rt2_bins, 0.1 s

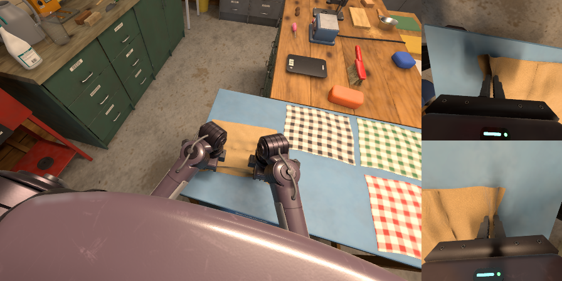R 387 -86 894, 0 0 -100, -100 -6 0, 10. L 376 84 894, 0 0 -100, 100 6 0, 6. Base. Camera 117 18 1518, 50 14 -86, 27 -96 0

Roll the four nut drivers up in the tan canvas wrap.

0 129 128 128 128 128 128 242 129 128 128 128 128 128 238 128 128 128
